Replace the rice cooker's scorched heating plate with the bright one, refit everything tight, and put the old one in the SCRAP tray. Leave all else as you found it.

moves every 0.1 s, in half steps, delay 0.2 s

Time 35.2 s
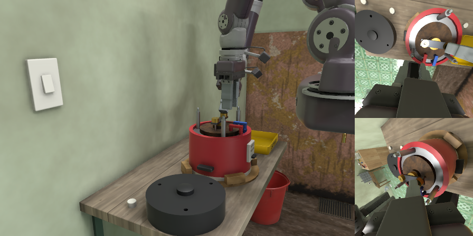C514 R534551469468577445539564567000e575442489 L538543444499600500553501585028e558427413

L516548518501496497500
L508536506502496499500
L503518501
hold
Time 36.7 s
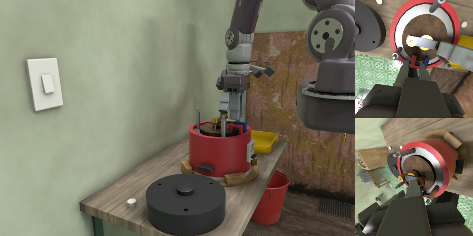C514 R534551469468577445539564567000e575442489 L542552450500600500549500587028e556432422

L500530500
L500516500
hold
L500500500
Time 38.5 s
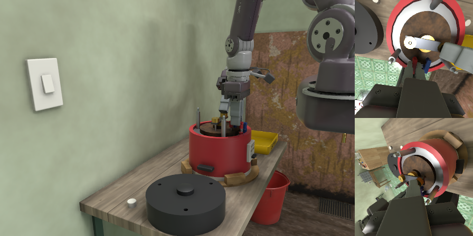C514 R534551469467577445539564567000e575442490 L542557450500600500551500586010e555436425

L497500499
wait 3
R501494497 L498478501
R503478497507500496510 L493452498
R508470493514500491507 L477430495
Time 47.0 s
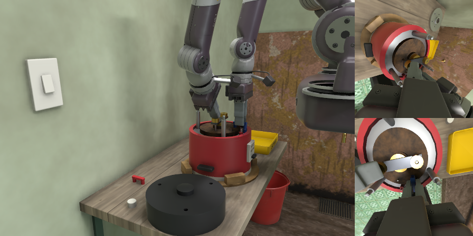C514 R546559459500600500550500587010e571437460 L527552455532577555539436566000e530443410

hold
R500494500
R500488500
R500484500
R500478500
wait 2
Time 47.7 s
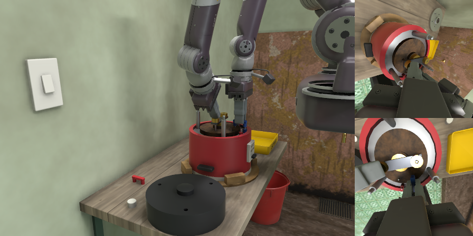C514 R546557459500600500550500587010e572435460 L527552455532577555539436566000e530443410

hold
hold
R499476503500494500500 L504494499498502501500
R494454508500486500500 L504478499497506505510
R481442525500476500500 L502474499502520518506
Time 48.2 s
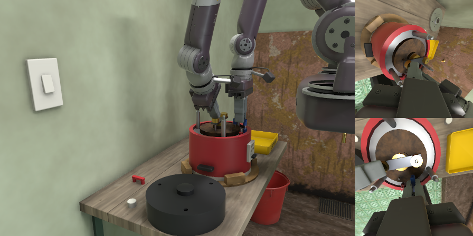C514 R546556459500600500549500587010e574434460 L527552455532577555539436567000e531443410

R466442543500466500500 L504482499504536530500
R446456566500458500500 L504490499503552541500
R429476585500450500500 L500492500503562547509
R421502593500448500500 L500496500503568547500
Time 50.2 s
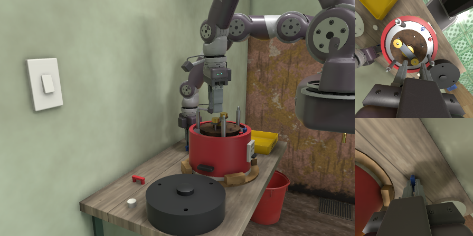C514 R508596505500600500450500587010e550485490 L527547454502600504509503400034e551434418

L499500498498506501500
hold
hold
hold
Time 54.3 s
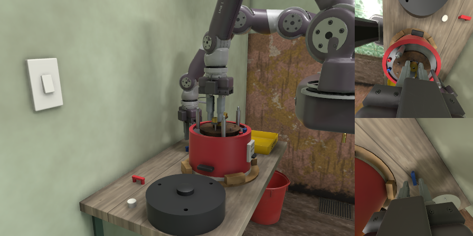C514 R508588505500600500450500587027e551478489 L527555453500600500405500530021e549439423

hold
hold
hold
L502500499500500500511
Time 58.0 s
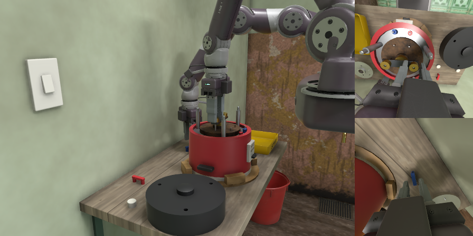C514 R508588505500600500450500587027e551478489 L527555453500600500434500425032e548438423

L500500500500498500468
hold
L502498499
hold
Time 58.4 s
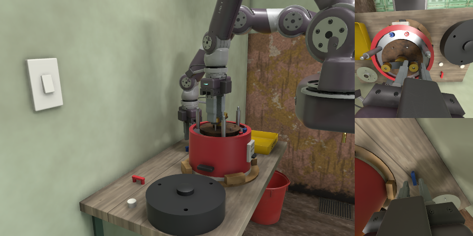C514 R508588505500600500450500587027e551478489 L527555454500600500432500426021e548439423

L502498499500476500500
L502498499500430500500
L502498499500398500500
L502498499500388500500
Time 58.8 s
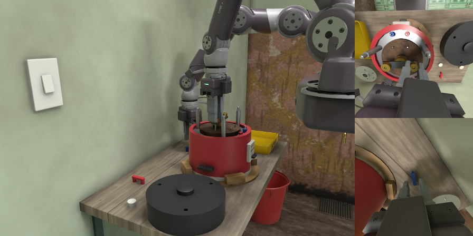C514 R508588505500600500450500587027e551479489 L527555454500600500437500422021e548439423

L502498499500386500500
L502498499500384500500
L502498499500384500500
L502498499502386499500
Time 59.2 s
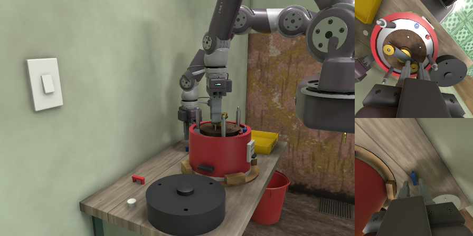C514 R508588505500600500450500587027e551479489 L527555454500600500521500402021e548439423

L502498499502386499500
L502498499502386499500
L502498499500384500500
L502498499502384499500
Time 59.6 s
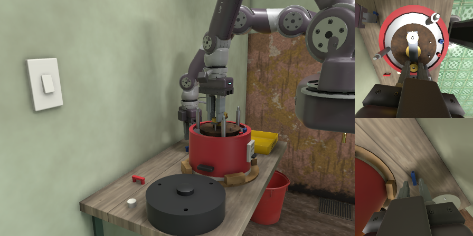C514 R508588505500600500450500587027e551479489 L527555454500600500586500450021e549438423

L502498499502386499500
L502498499501386497500
L502498499501386497500
L502498499502384499500
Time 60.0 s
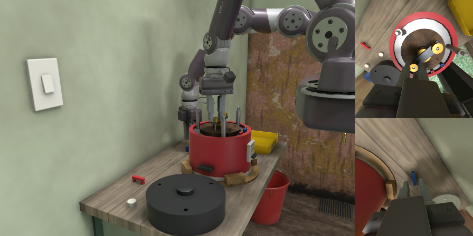C514 R508588505500600500450500587027e551479489 L527555454500600500595500530021e549438423

L502498499502384499500
L502498499502386499500
L502498499502386499500
L502498499502384499500
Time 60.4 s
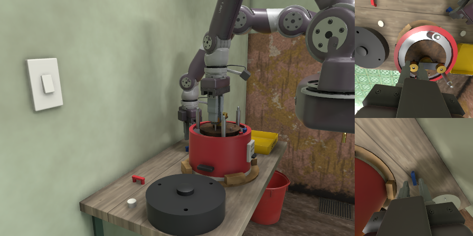C514 R508588505500600500450500587027e551479489 L527555454500600500541501591021e549439423

L502498499502384499500
L502498499502386499500
L502498499502386499500
L502498499503384501500
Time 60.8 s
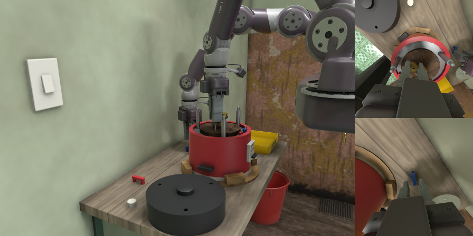C514 R508588505500600500450500587027e551478489 L527555454500600499460501592021e549439423

L502498499503384501500
L502498499502386499500
L502498499502386499500
L502498499503386501500
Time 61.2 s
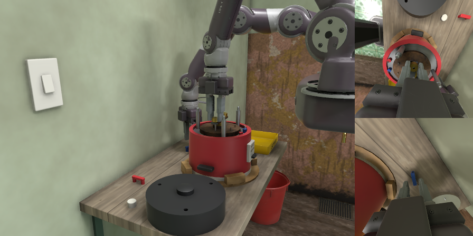C514 R508588505500600500450500587027e551478489 L527555453500600499405500531021e549439423

L502498499500410500500
L502498499500454500500
hold
hold
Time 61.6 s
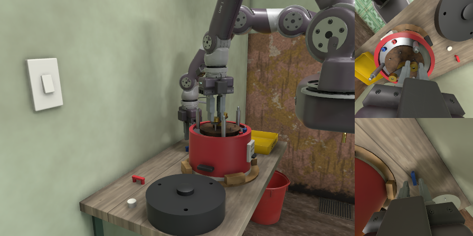C514 R508588505500600500450500587027e551478489 L527555453500600500406500466021e549439423

hold
L502498499500500500511
hold
hold
hold
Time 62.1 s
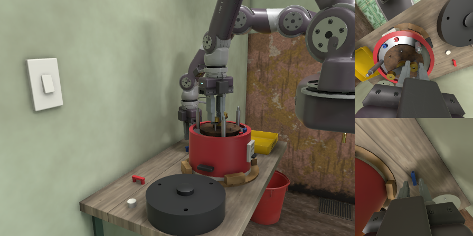C514 R508588505500600500450500587027e551478489 L527555454500600499408500461032e549439423

L501498497500524500500
L501498497501570502500
L502498499501602502500
L502498499500614500500
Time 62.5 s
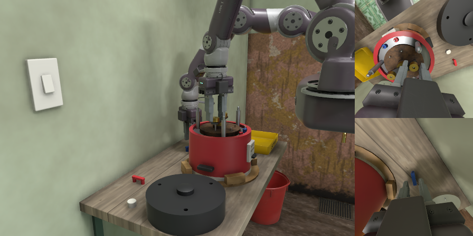C514 R508588505500600500450500587027e551478489 L527555454500600499404500473032e549438423

L502500499500614500500
L501500497500614500500
L501498497498614501500
L501498497498616501500
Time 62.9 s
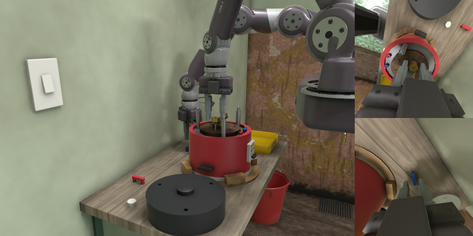C514 R508588505500600500450500587027e551479489 L527555454500600500414500552032e549439423

L502498499500616500500
L502498499500614500500
L502498499500614500500
L502500499500614500500
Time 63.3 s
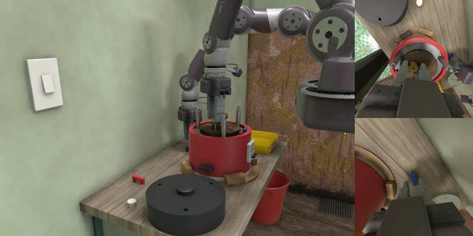C514 R508588505500600500450500587027e551478489 L527555454500600500471500596032e549439423

L502500499501614502500
L502498499501616502500
L503498497498616501500
L501498497498614501500
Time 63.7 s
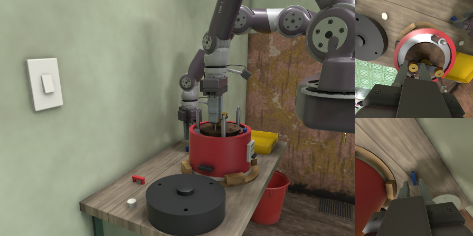C514 R508588505500600500450500587027e551479489 L527555454500600501560500580032e549439423

L502498499500614500500
L502498499500614500500
L502498499501616502500
L501498497501616502500
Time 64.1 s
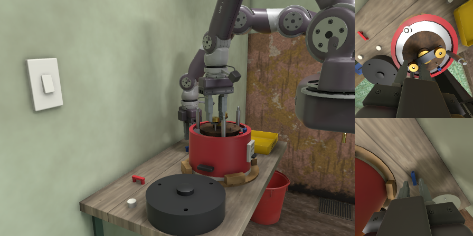C514 R508588505500600500450500587027e551479489 L527555454501600500600499509032e549439423

L501498497500614500500
L502500499498614501500
L502500499499614503500
L502498499501614502500
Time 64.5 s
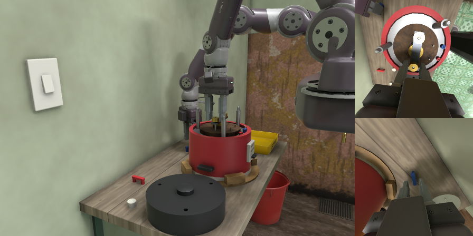C514 R508588505500600500450500587027e551478489 L527555453501600500573499432032e549439423

L502498499500616500500
L501498497500616500500
L501498497500590500500
L501498497501544502500
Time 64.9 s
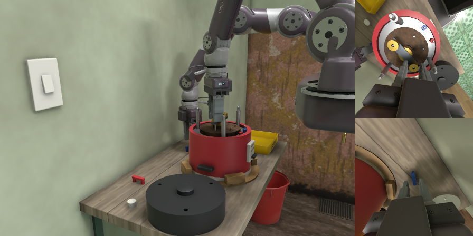C514 R508588505500600500450500587027e551478489 L527555454500600499498499400032e549439423

L502498499501512502500
hold
L502498499500500500468
hold
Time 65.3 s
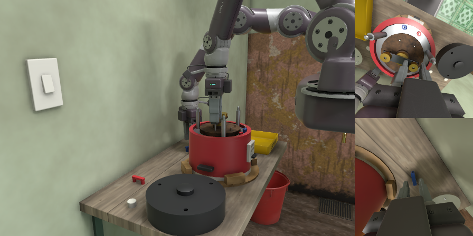C514 R508588505500600500450500587027e551478489 L527555453500600500468500405032e549439423

hold
hold
L502500499500474500500
L502500499500430500500
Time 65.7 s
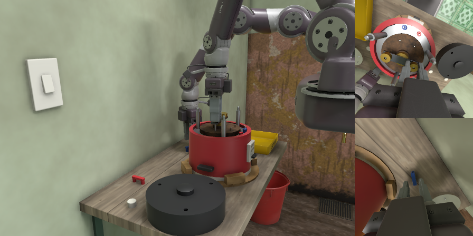C514 R508588505500600500450500587027e551479489 L527555453500600500468500405021e549439423

L502498499502398499500
L502498499502386499500
L501498497502386499500
L501498497502386499500
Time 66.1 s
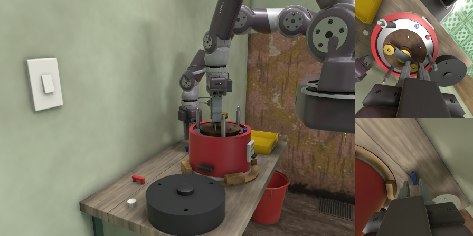C514 R508588505500600500450500587027e551479489 L527555454500600500510500401021e549439423

L501500497502384499500
L501498497500384500500
L501498497499386498500
L501498497501386497500
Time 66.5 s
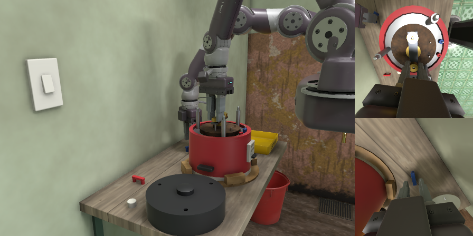C514 R508588505500600500450500587027e551478489 L527555454500600500587500450021e549439422

L501498497502384499500
L501498497500384500500
L503498497499386498500
L503498497502386499500
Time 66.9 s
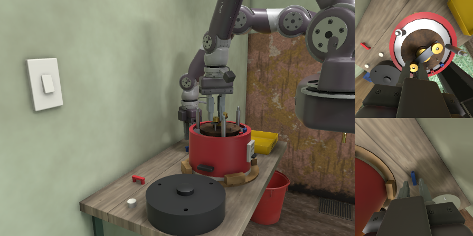C514 R508588505500600500450500587027e551478489 L527555454500600500595500531021e549439422

L503498497502384499500
L503498497502386499500
L504498499501386497500
L504498499501384497500
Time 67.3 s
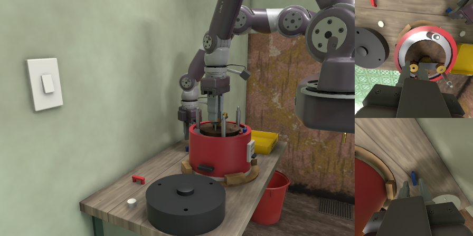C514 R508588505500600500450500587027e551478489 L527555454499600500541500591021e549439422

L504498499502384499500
L504498499502386499500
L504498499502386499500
L504498499502386499500
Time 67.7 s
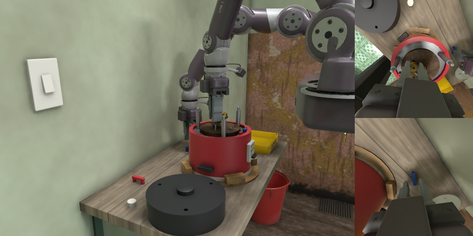C514 R508588505500600500450500587027e551478489 L527555453500600499460500591021e549439422

L502498499502386499500
L502498499502384499500
L502498499502384499500
L502498499502386499500
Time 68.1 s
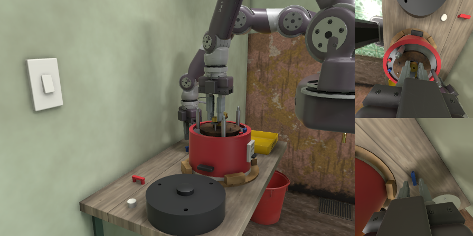C514 R508588505500600500450500587027e551478489 L527555453500600500405500532021e549439422

L502498499500410500500
L502498499500454500500
hold
hold
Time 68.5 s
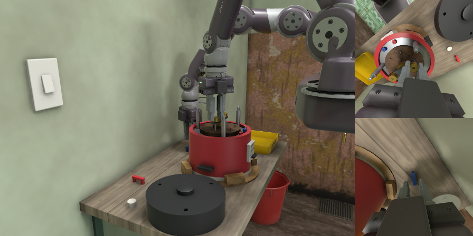C514 R508588505500600500450500587027e551479489 L527555453500600499407500462021e549439422

L502498499500500500511
hold
hold
hold
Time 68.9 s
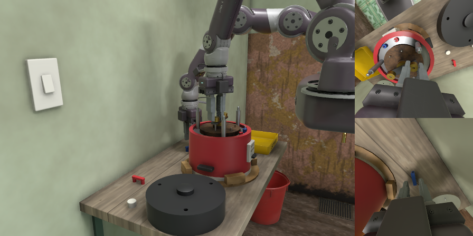C514 R508588505500600500450500587027e551479489 L527555453500600500408500460032e549439422

L502500499500508500500
L502500499500546500500
L502498499501590502500
L501498497501610502500
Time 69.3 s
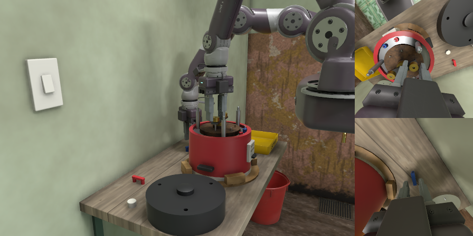C514 R508588505500600500450500587027e551479489 L527555454500600499406500466032e549439422

L501498497500614500500
L502498499500614500500
L502498499500616500500
L502500499500616500500
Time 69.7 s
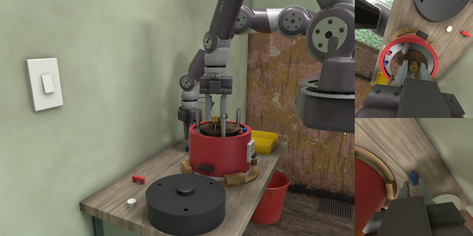C514 R508588505500600500450500587027e551478489 L527555453500600500409500542032e549439422

L501500497500614500500
L501498497499614503500
L502498499499614503500
L502498499500616500500
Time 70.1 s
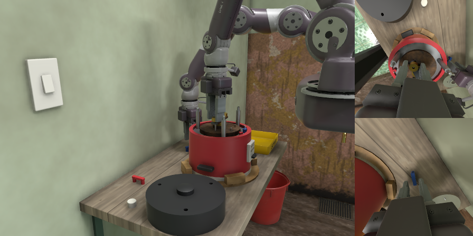C514 R508588505500600500450500587027e551479489 L527555453500600500471500596032e549439422

L502498499500616500500
L502498499500614500500
L502498499498614501500
L501498497499614503500
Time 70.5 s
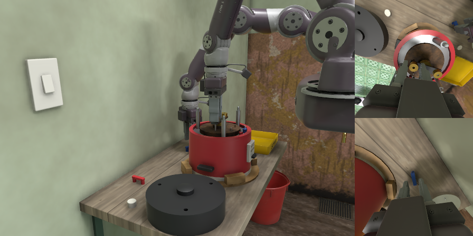C514 R508588505500600500450500587027e551479489 L527555454500600500552500585032e549439422

L501500497501614502500
L501500497500616500500
L502498499498614501500
L502498499498614501500
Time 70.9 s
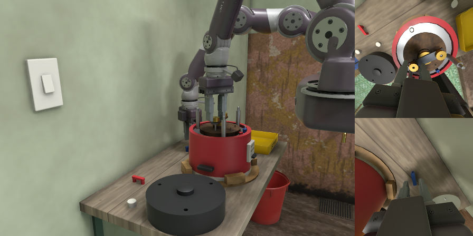C514 R508588505500600500450500587027e551478489 L527555453500600500598500519032e549439422

L502498499500616500500
L502498499500616500500
L501498497501614502500
L501500497501614502500
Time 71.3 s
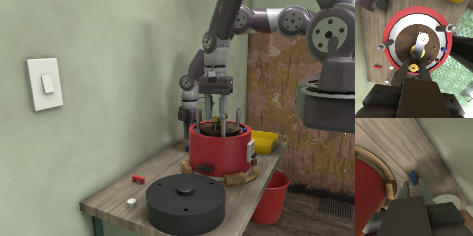C514 R508588505500600500450500587027e551479489 L527555454501600500580499439032e549439422

L501498497500614500500
L502498499500614500500
L502498499501608502500
L502500499501568502500
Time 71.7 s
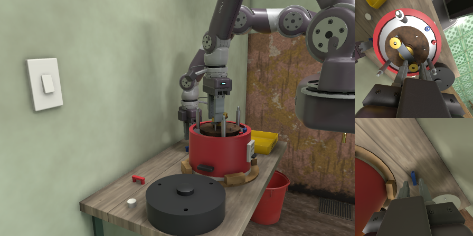C514 R508588505500600500450500587027e551478489 L527555453501600500519500402032e549439422

L502498499500526500500
hold
L501498497500500500468
hold
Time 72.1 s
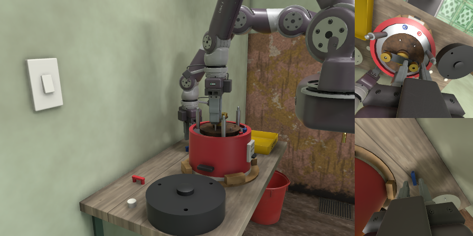C514 R508588505500600500450500587027e551478489 L527555454500600500468500405032e549439422

hold
hold
L502498499500492500500
L502498499500454500500
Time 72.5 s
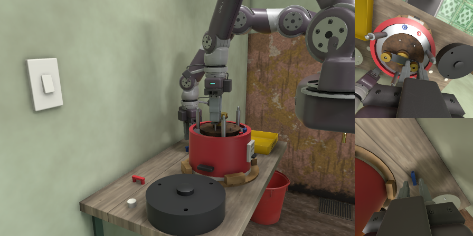C514 R508588505500600500450500587027e551479489 L527555454500600500468500405021e549439422

L502498499500410500500
L502498499500390500500
L502498499500386500500
L502498499500386500500
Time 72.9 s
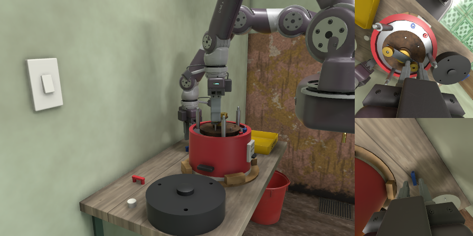C514 R508588505500600500450500587027e551478489 L527555454500600500511500401021e549439422

L502498499502384499500
L502498499502384499500
L502498499502386499500
L502498499500386500500
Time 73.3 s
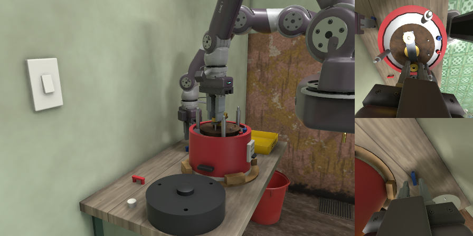C514 R508588505500600500450500587027e551479489 L527555454500600500581500441021e549439422

L502498499502386499500
L502498499502384499500
L502498499501384497500
L502498499501386497500
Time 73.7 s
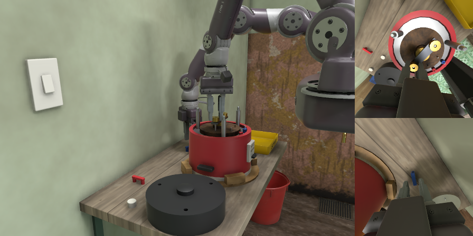C514 R508588505500600500450500587027e551479489 L527555454500600500598500520021e549439422

L502498499502386499500
L502498499502386499500
L502498499502384499500
L502498499502384499500
